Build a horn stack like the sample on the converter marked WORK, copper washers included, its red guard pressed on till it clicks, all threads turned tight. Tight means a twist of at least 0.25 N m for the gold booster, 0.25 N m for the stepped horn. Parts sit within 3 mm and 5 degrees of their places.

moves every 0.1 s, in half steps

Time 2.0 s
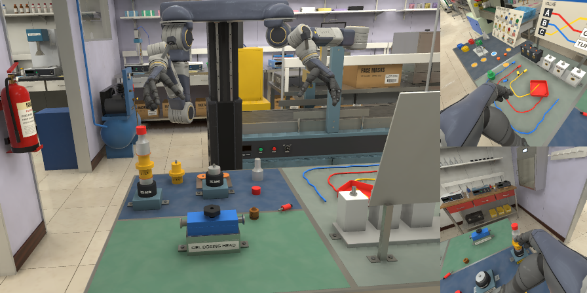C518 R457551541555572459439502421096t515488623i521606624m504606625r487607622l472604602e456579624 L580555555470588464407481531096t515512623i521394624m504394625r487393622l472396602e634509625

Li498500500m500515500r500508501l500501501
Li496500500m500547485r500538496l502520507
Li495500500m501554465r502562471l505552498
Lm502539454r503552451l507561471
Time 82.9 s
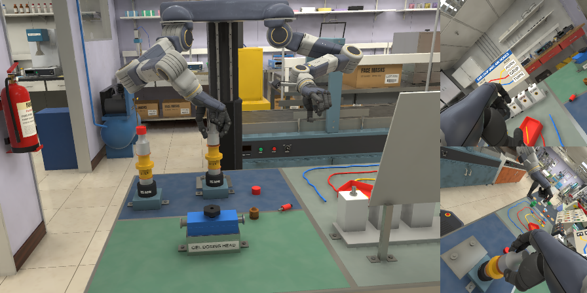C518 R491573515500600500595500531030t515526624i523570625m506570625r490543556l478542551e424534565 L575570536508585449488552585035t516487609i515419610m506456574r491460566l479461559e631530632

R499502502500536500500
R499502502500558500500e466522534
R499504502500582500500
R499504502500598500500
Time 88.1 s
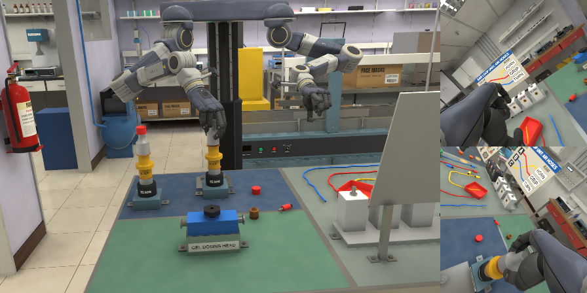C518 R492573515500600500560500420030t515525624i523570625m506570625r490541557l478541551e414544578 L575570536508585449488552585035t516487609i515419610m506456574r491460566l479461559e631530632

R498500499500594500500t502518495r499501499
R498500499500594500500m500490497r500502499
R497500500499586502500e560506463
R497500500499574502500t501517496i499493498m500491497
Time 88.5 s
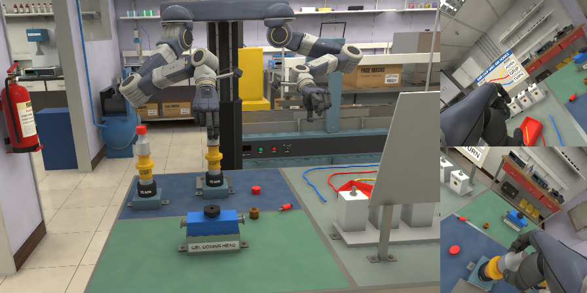C518 R492573515501600500503500400030t516525624i523570625m506570625r490543556l478541551e424547573 L575570536508585449488552585035t516487609i515419610m506456574r491460566l479461559e631530632

R497500500500552500500t500508499i500497500m500496499r500499500
R497500500500528500500t499500500i500501500m500501500
R496500502500512500500t500499500i500502500m500502500
Rt501498500i500503500m500503500
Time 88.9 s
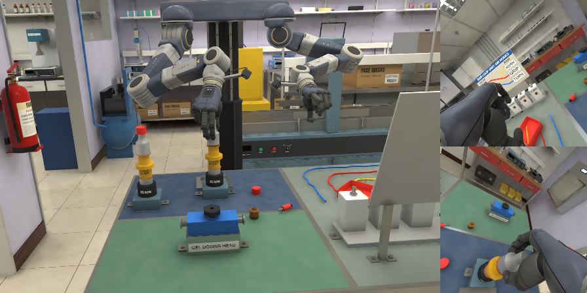C518 R492573515500600500470500405034t515522625i524571625m506571625r490542556l478541551e430548570 L575570536508585449488552585035t516487609i515419610m506456574r491460566l479461559e631530632

Rt501497500i500504500m500504500
Rt500495500i500504500m500504500r500499503l500499502
Rr500499504l500498505
Rt499498500r500499507l500499504
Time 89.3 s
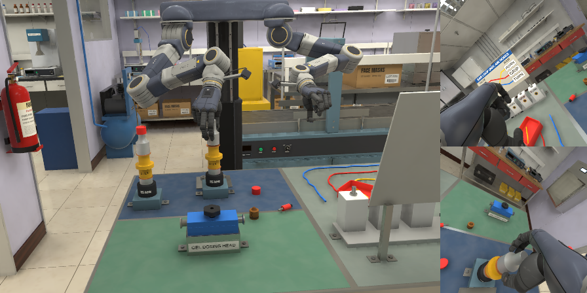C518 R491573515500600500469500405043t516518625i524575625m506576625r490541558l478540553e430548570 L575570536508585449488552585035t516487609i515419610m506456574r491460566l479461559e631530632

hold
R500500503r500499504l501499503
Rr500500502
Rr500500502l501499503
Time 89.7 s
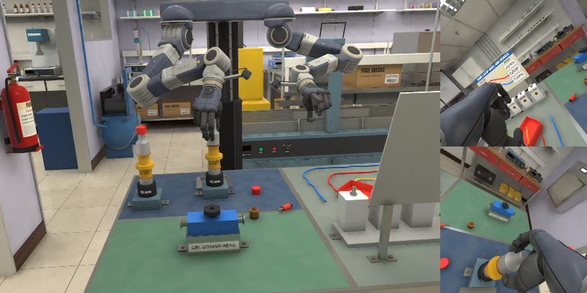C518 R492573515500600500470500405044t515517625i524576625m506576625r490540564l479539557e431548570 L575570536508585449488552585035t516487609i515419610m506456574r491460566l479461559e631530632

hold
Rr500500501
hold
R499498502500494500500
R499498502500482500500
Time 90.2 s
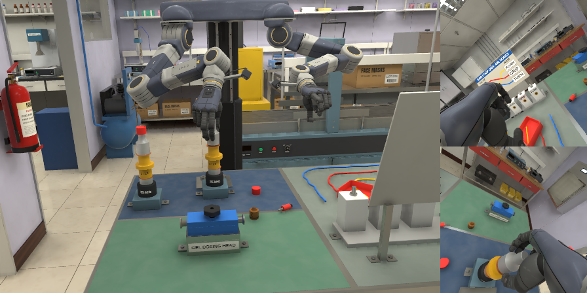C518 R492573515500600500471500404044t515517625i524576625m506576625r490540566l479539559e430548570 L575570536508585449488552585035t516487609i515419610m506456574r491460566l479461559e631530632

R499498502500460500500e465494513
R498500503500440500500
R498500503500422500500
R498498503500410500500e441486533
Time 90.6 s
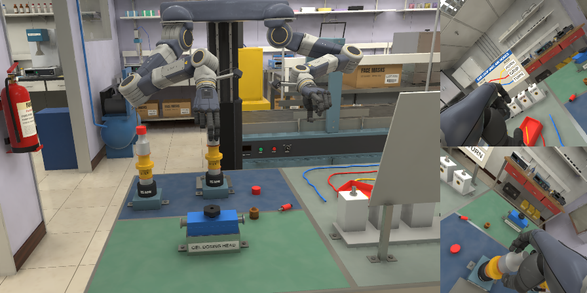C518 R492574515499600501514501401044t515517625i524576625m506576625r490540566l479539559e421547575 L575570536508585449488552585035t516487609i515419610m506456574r491460566l479461559e631530632

R497498500498406499500
R497498500500406497500
R499498502501406498500
R499498502501406498500
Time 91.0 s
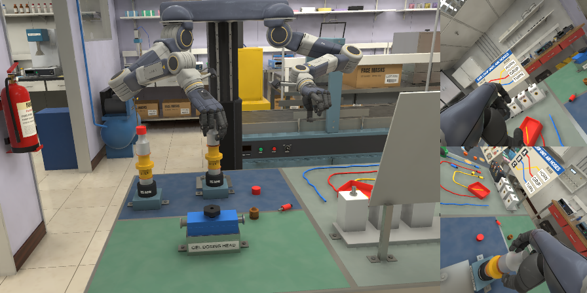C518 R491574515499600500570501428044t515517625i524576625m506576625r490540566l479539559e412542578 L575570536508585449488552585035t516487609i515419610m506456574r491460566l479461559e631530632

R500498500500406497500
R500496500500406497500
R500498503500406500500
R500498503500406500500e550460443
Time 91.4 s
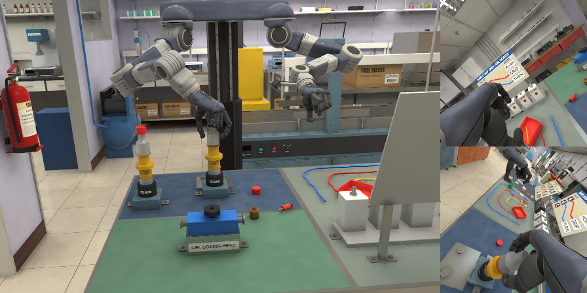C518 R491574515499600500600501501044t515517625i524576625m506576625r490540566l479539559e418537570 L575570536508585449488552585035t516487609i515419610m506456574r491460566l479461559e631530632

R500498503500406500500
R499498502498406499500
R500498503500406500500
R500498503500410500500t500506500i500496500m500495500
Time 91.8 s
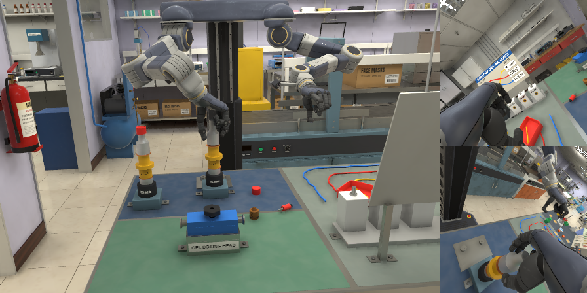C518 R491573515500600500574500567044t515517625i524576625m506576625r490540566l479539559e433528558 L575570536508585449488552585035t516487609i515419610m506456574r491460566l479461559e631530632

R500498503500422500500e581456464
R499500502499438502500t500505500i500496500m500495500
R498500503499460502500t500500499i500496500m500496500
R498500503500482500500t500505499i500498500m500498500
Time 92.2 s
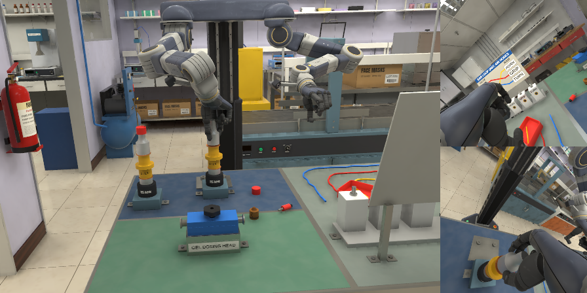C518 R492573515500600500536500593034t516521625i524571625m506570625r490540566l479539559e446521553 L575570536508585449488552585035t516487609i515419610m506456574r491460566l479461559e631530632

R498498503500500500500t501519495i499493498m500493497r500500498l500501499
R496498502499516502500t502531490i498488496m500488495r500500497l500500497
R498500503500540500500t503533488i498486496m499486494l501500497
R498498503500562500500t504532488i498485496m499484494r500500497l501501497
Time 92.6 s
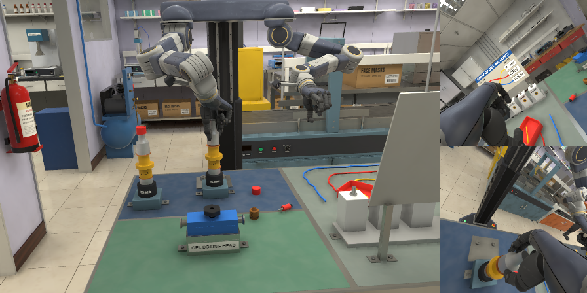C518 R492574515500600500548500588029t515525624i524569625m506569625r490540563l479539556e443523554 L575570536507586449488552585035t516487609i515419610m506456574r491460566l479461559e631530632

R499498504498578499500t504531489r500500497l501501498e424532529
R499500504498590499500t504530490m500486495r500500497l500500498
R499500504500594500500t503527492i499487497m500487496r500500497l500500498
R499500502500594500500t503524492i499489497m500489496l500500498e430540554
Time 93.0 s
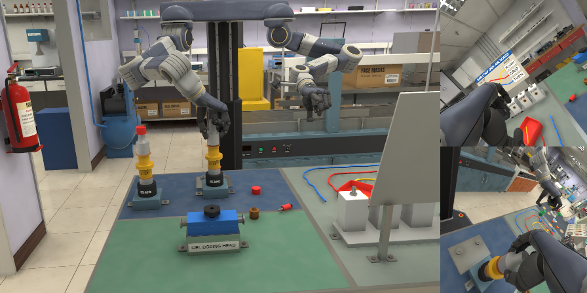C518 R491573515500600500591500541029t514525624i524569625m506569625r490540560l479539554e426532562 L575570536508585449488552585035t516487609i515419610m506456574r490460566l479461559e631530632

R499500502500594500500t503521494i499491498m500490497r500501497l500501498
R499500502500594500500t503518495i498492498m500491497
R499500502500594500500t503516496i498493498m500492497l500501499e457524548
R499500502498594499500r499501499l500501499
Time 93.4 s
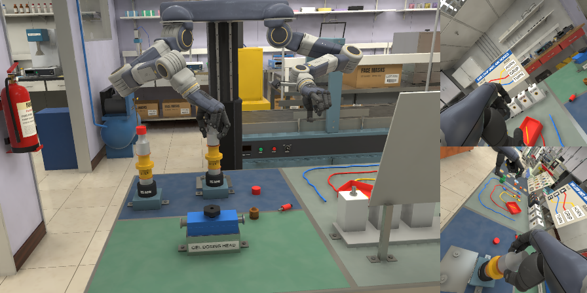C518 R491574515499600500596501471030t515525624i524570625m506569625r491541557l479541552e414538574 L575570536508585449488552585035t516487609i515419610m506456574r491460566l479461559e631530632

R500500503500594500500t502517496i499492498
R500500503500594500500t502521494i499490498m500490497r499501499
R500500503500594500500t503525492i499488497m500488496r500501499
R499500502500594500500
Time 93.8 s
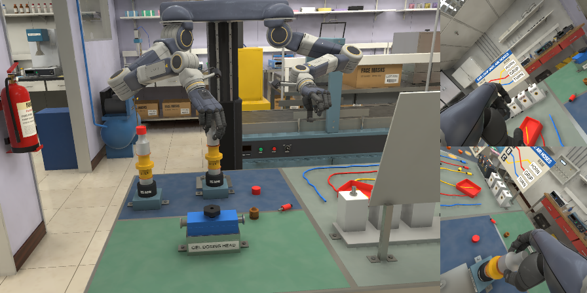C518 R492574515500600500553500415030t515525624i524569625m506569625r490542556l478541551e413542577 L575570536508585449488552585035t516487609i515419610m506456574r491460566l479461559e631530632

R499498502500594500500i498488497e549512470
R499498502500592500500t504524493r500501500
R500498500499582502500
R499498502500564503500t502516496i499492498m500492497e556498465
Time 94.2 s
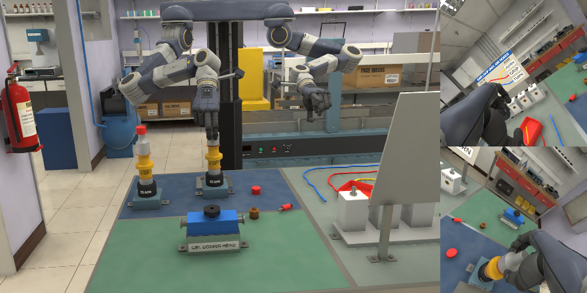C518 R492574515501600499489499401029t515524624i524569625m506569625r490543556l478541551e424546571 L575570536508585449488552585035t516487609i515419610m506456574r491460566l479461559e631530632

R499498502502540501500t500504500i500499500m500498500r500499500
R499498502502518501500t500499500i500501500m500501500 L499498502
R498500503502502501500t500499500i500503500m500503500
R498500503500484500500t501498500i500504500m500504500
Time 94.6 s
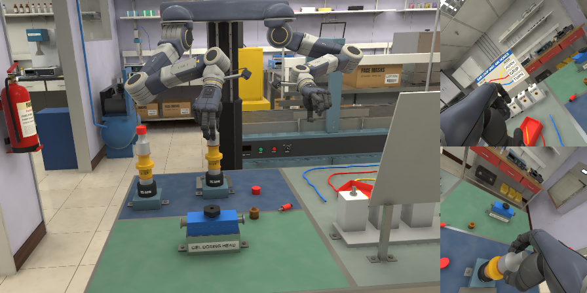C518 R492573515500600500471500404034t514522624i524571625m506571625r490542556l478541551e429545569 L575570536508585449488552585035t516487609i515419610m506456574r491460566l479461559e631530632

R499500502500460500500t501495500i500505500m500505500r500500501l500500501
R499500502500440500500t501495500i500503500m500503500r500499502l500499503e450492525
R496500502500422500500r500499506
R496498502500410500500t500499500i500501500r500499504l501498505
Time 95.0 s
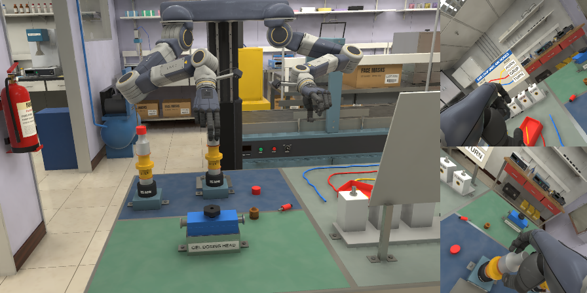C518 R492574515500600500514500401043t515517624i524575625m506575625r490541559l478540553e419544574 L575570536508585449488552585035t516487609i515419610m506456574r491460566l479461559e631530632

R498498503500406500500m500501500l500500504
R499498502500406500500r500500502l500500503e462474513
R499498502500408497500l500500502
R499498502500410497500r500500502
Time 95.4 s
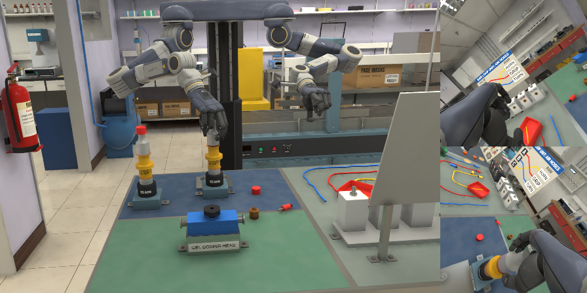C518 R491574515499600500575501434044t515517624i524576625m506576625r490541563l478540558e411539577 L575570536508585449488552585035t516487609i515419610m506456574r491460566l479461559e631530632

R500498500501408498500r500500502l500500501
R500498500501406498500r500500502l501500501
R499498502500406500500r500500502
R500498503500406500500
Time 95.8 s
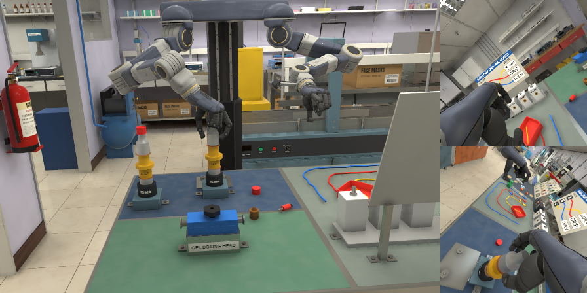C518 R491574515499600500600501499044t515517624i524576625m506576625r490541565l479539559e417535570 L575570536508585449488552585035t516487609i515419610m506456574r491460566l479461559e631530632

R500498503498406499500l500500501e563464442
R500498503498406499500
R499498502500406500500
R500498503500410500500t500505500i500496500m500495500e591452449
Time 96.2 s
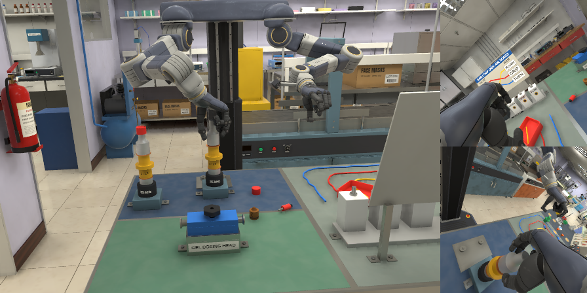C518 R491574515500600500576500565044t515517624i524576625m506576625r490541566l479539560e432527558 L575570536508585449488552585035t516487609i515419610m506456574r491460566l479461559e631530632

R500500503499420502500
R499498502499434502500t500505500i500496500m500495500
R498498503500458500500t500504500i500496500m500495500
R498500503500480500500t500499500i500496500
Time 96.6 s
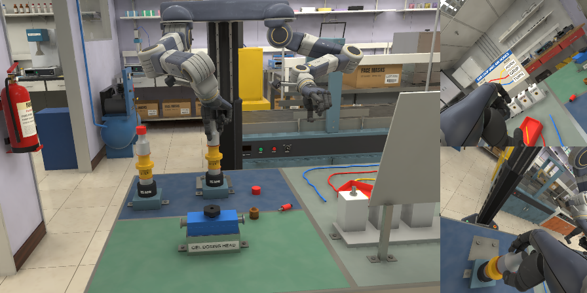C518 R492573515500600500538500592034t515522625i524572625m506571625r490541566l479539560e446521553 L575570536508585449488552585035t516487609i515419610m506456574r491460566l479461559e631530632

Rt500507499i499498500m500498499
Rt501520495i498493499m500493497r500500498l500500498
R496500502499500502500t503532489i498487496m500488495r500500497
R498498503t503531489i499486496m500487495l501500497
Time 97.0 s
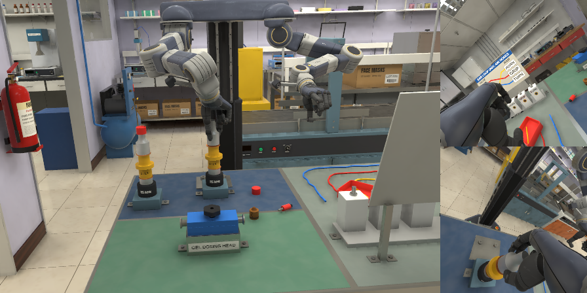C518 R492574515500600500533500594030t515524624i523570625m506569625r490541564l479540558e447520552 L575570536508585449488552585035t516487609i515419610m506456574r491460566l479461559e631530632

Rt503530490i499485496m500485495r500500497
R499498504500502500500t503527491i498486496m500486495r500500497l501501498
R498498503500506500500t502525492i498488497m500488496l500500498
R498498503500516500500t502522494i498490498m500490497r500500497l500500498
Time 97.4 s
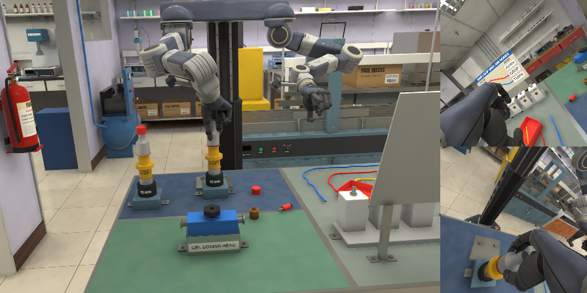C518 R492574515500600500535500594029t515524624i524569625m506569625r490541561l479540555e447520552 L575570536508585449488552585035t516487609i515419610m506456574r491460566l479461559e631530632

R498498503500538500500t502519495i498492498m500491497l500500498
R498500503498558499500t502516496i499493498m500492498r500501497l500501498e441522517
R498500503498576499500t502514497i499494499m500493498l500501498
R498500503500590500500t502513497r499501498l500501498
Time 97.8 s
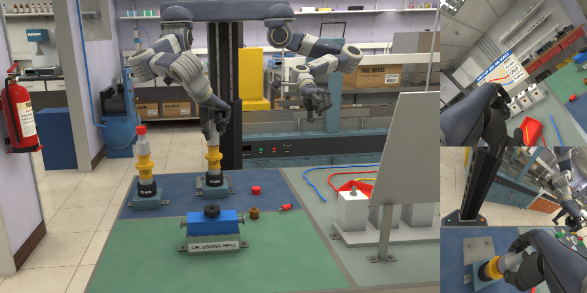C518 R492574515500600500570500572030t515524624i524569625m506569625r491541558l479541553e434525556 L575570536508585449488552585035t516487609i515419610m506456574r491460566l479461559e631530632

R498500503500594500500t502514497e419538548
R498500503498594499500r499501499l500501499
R498500503498594499500
R498500503500594500500e445528554
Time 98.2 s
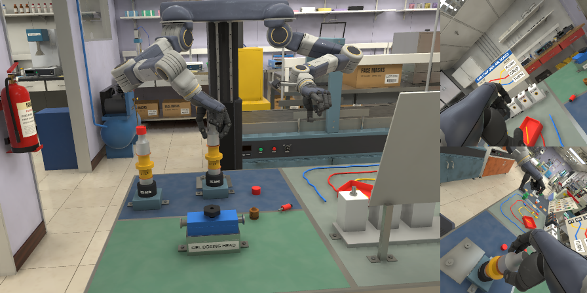C518 R492574515500600500600500508030t514524624i524570625m506569625r490542556l478542551e418534568 L575570536508585449488552585035t516487609i515419610m506456574r491460566l479461559e631530632

R498500503500594500500
R498500503500594500500
R499500502500592500500
R500500503499590502500t503513497r500501499
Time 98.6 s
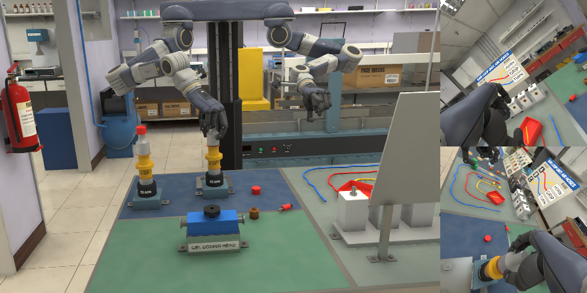C518 R492574515500600501581500441030t515524624i524570625m506569625r490542556l478542551e410538577 L575570536508585449488552585035t516487609i515419610m506456574r491460566l479461559e631530632

R500500503499592502500m499493498e510512497
R500500503499594502500t503512497
R500500503499594502500t502513497
R499500502499592502500e560512463
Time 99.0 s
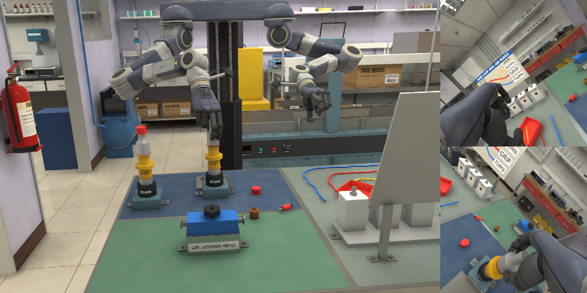C518 R492574515501600500523500403030t515524624i524570625m505569625r490543556l478542551e416542574 L575570536508585449488552585035t516487609i515419610m506456574r491460566l479461559e631530632

R499500502499582502500t502515497i499492498
R499500502500568503500t501511497i499494498m500494498
R499500502500544503500t500504499i500498499m500498499
R499500502500522503500t500499500i500501500m500501500
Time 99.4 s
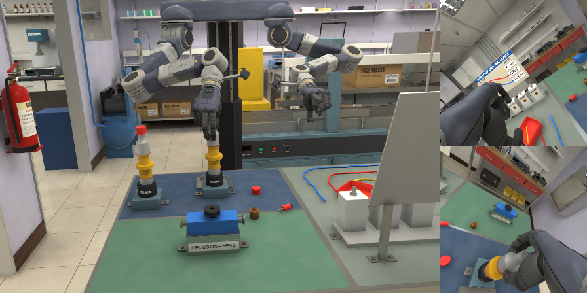C518 R492574515500600500473500404031t515523624i524569625m505569625r490543556l478542551e427543568 L575570536508585449488552585035t516487609i515419610m506456574r491460566l479461559e631530632

R498498503500504500500t501498500i500503500m500503500e502494494
R498498503500488500500t501497500i500504500m500504500
R499500502500466500500t501496500i500505500m500504500
R499500502502444501500t500496500m500504500r500498504l501498503
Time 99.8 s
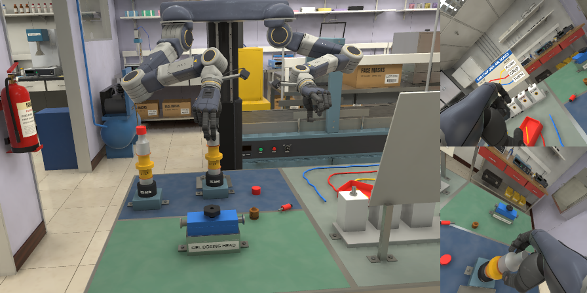C518 R492574515500600500483500402039t515520624i524574625m505573625r490543556l478542551e425543569 L575570536508585449488552585035t516487609i515419610m506456574r491460566l479461559e631530632

R498500503500424500500t500498500l500499503e441488533
R498498503500410500500m501502500r500498507l501498505
R498498503500406500500l500499503
R499498502500406497500r500500504
